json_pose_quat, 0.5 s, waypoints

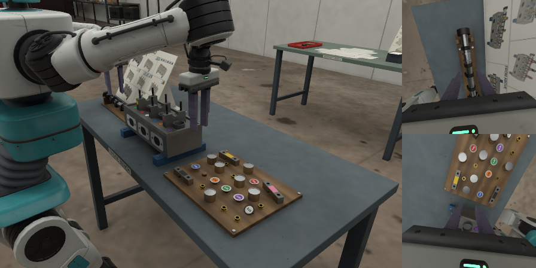R 427 -264 131, -1 0 -100, -100 -7 1, 38. L 494 346 85, 0 0 -100, 99 -15 0, 45. Base. Camera -178 -865 504, 65 63 -43, 70 -71 1
{"right": {"position": [0.427, -0.264, 0.131], "rotation": [0.001, 0.731, -0.682, -0.003], "gripper": 0.038}, "left": {"position": [0.494, 0.346, 0.085], "rotation": [0.002, 0.757, 0.654, -0.001], "gripper": 0.045}, "base": [0.000, 0.000, 0.000]}

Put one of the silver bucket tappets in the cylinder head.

{"right": {"position": [0.445, -0.301, 0.052], "rotation": [-0.001, 0.654, -0.756, -0.002]}, "left": {"position": [0.494, 0.345, 0.085]}}
